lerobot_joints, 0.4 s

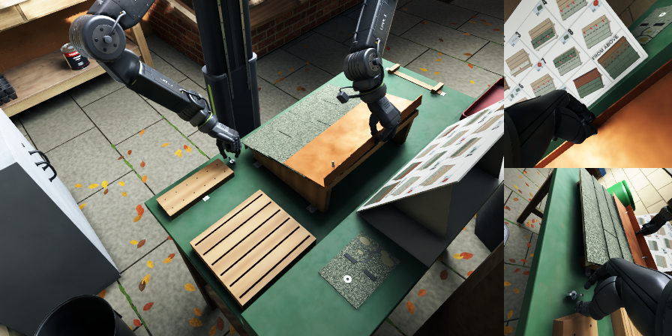R joints 36 71 -113 109 -53 -31 88, 275 -298 857, 24 -19 -95, 64 77 0, 13, tips 12 21 104, 13 57 105, 5 37 63, -8 34 55, -18 33 50. L joints 76 0 -115 60 49 -54 89, 599 -34 974, -4 2 -100, -100 -7 4, 0, tips 13 -33 104, 21 -42 105, 5 -43 105, -8 -36 47, -19 -35 43. Torso joints 925. Base. Camera 899 -661 1625, -53 37 -76, 64 76 -8
{"right_j1.pos": 36.5, "right_j2.pos": 71.2, "right_j3.pos": -113.3, "right_j4.pos": 108.9, "right_j5.pos": -53.0, "right_j6.pos": -30.7, "right_j7.pos": 88.3, "right_grip.pos": 16, "right_thumb_x.pos": 12.4, "right_thumb_y.pos": 21.4, "right_thumb_z.pos": 104.4, "right_index_x.pos": 12.9, "right_index_y.pos": 57.1, "right_index_z.pos": 105.2, "right_middle_x.pos": 4.9, "right_middle_y.pos": 36.5, "right_middle_z.pos": 62.6, "right_ring_x.pos": -8.1, "right_ring_y.pos": 33.7, "right_ring_z.pos": 55.3, "right_little_x.pos": -17.7, "right_little_y.pos": 32.9, "right_little_z.pos": 50.0, "left_j1.pos": 75.5, "left_j2.pos": 0.2, "left_j3.pos": -115.3, "left_j4.pos": 60.0, "left_j5.pos": 48.5, "left_j6.pos": -54.4, "left_j7.pos": 89.2, "left_grip.pos": 0, "left_thumb_x.pos": 12.5, "left_thumb_y.pos": -33.3, "left_thumb_z.pos": 104.1, "left_index_x.pos": 20.8, "left_index_y.pos": -41.8, "left_index_z.pos": 105.3, "left_middle_x.pos": 4.6, "left_middle_y.pos": -42.9, "left_middle_z.pos": 105.0, "left_ring_x.pos": -8.1, "left_ring_y.pos": -35.8, "left_ring_z.pos": 46.7, "left_little_x.pos": -18.5, "left_little_y.pos": -35.5, "left_little_z.pos": 42.9, "t1.pos": 925.3, "forward.pos": 0.0, "left.pos": 0.0, "turn_left.pos": 0.0}

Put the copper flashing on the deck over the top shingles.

{"right_j1.pos": 36.5, "right_j2.pos": 71.2, "right_j3.pos": -113.3, "right_j4.pos": 108.9, "right_j5.pos": -53.0, "right_j6.pos": -30.7, "right_j7.pos": 88.3, "right_grip.pos": 16, "right_thumb_x.pos": 12.3, "right_thumb_y.pos": 21.4, "right_thumb_z.pos": 104.7, "right_index_x.pos": 12.7, "right_index_y.pos": 57.5, "right_index_z.pos": 105.2, "right_middle_x.pos": 4.8, "right_middle_y.pos": 36.5, "right_middle_z.pos": 62.7, "right_ring_x.pos": -8.4, "right_ring_y.pos": 33.5, "right_ring_z.pos": 56.0, "right_little_x.pos": -17.5, "right_little_y.pos": 32.9, "right_little_z.pos": 50.7, "left_j1.pos": 74.8, "left_j2.pos": -0.3, "left_j3.pos": -115.2, "left_j4.pos": 58.4, "left_j5.pos": 48.7, "left_j6.pos": -53.9, "left_j7.pos": 88.4, "left_grip.pos": 0, "left_thumb_x.pos": 18.7, "left_thumb_y.pos": -68.3, "left_thumb_z.pos": 82.1, "left_index_x.pos": 14.4, "left_index_y.pos": -24.5, "left_index_z.pos": 95.9, "left_middle_x.pos": 3.4, "left_middle_y.pos": -28.6, "left_middle_z.pos": 96.6, "left_ring_x.pos": -8.2, "left_ring_y.pos": -35.9, "left_ring_z.pos": 46.4, "left_little_x.pos": -18.3, "left_little_y.pos": -35.6, "left_little_z.pos": 43.0, "t1.pos": 925.4, "forward.pos": -0.1, "left.pos": -0.1, "turn_left.pos": 0.0}
